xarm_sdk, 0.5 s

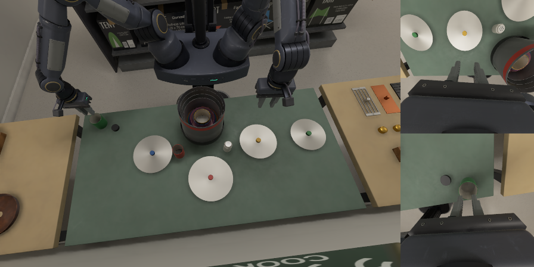R 344 -515 120, 0 0 -100, 1 -100 0, 21. L 402 239 237, 0 0 -100, 0 -100 0, 33. Base. Camera 773 17 831, -40 -3 -92, 1 100 -4
right.set_servo_cartesian([344.0, -514.9, 120.1, -180.0, 0.2, 0.5])
right.set_gripper_position(162)
left.set_servo_cartesian([401.9, 238.9, 237.2, -180.0, -0.1, 0.2])
left.set_gripper_position(254)
base.move(0.0, 0.0, 0.0)

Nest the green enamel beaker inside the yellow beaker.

right.set_servo_cartesian([344.3, -517.5, 58.1, -179.9, 0.2, 0.4])
left.set_servo_cartesian([402.2, 238.5, 237.0, -179.9, 0.0, 0.2])
base.move(0.0, -0.1, 0.0)
